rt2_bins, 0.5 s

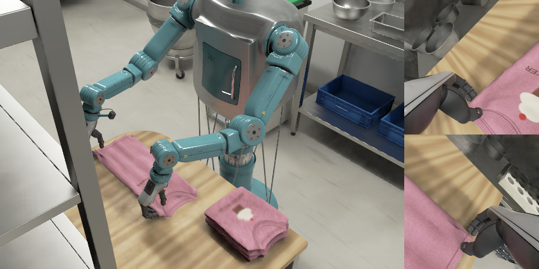R 580 -191 832, -34 0 -94, 94 1 -34, 26, tips 15 26 124, 21 68 125, 4 68 125. L 583 191 831, -34 0 -94, -94 1 34, 26, tips 15 -26 124, 21 -67 125, 4 -68 125. Base. Camera 1082 957 1848, -52 -58 -62, -74 67 0

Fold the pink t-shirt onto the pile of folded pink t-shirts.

0 125 129 157 130 109 133 149 128 123 128 128 134 128 128 133 128 125 127 157 127 109 124 150 128 133 128 128 122 128 128 122 128 128 128 128
